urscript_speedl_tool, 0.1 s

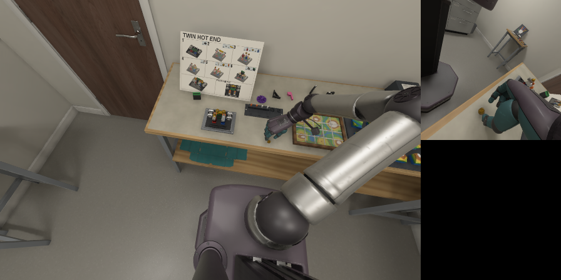R 295 746 404, -3 100 0, -97 -3 -25, 16, tips 15 25 124, 15 68 125, 7 44 74, -10 40 66, -21 39 60. Base. Camera 790, 0 88 47, 100 0 0

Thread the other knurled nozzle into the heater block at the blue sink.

speedl(in_tool([-0.002, 0.001, 0.024, 0.03, 0.01, 0.04]), a=5)
rq_move(213)
set_thumb([0.000, 0.000, 0.000])
set_index([0.000, 0.000, 0.000])
set_middle([0.000, 0.000, 0.000])
set_ring([0.000, 0.000, 0.000])
set_little([0.000, 0.000, 0.000])
set_base([0.000, 0.000, 0.00])
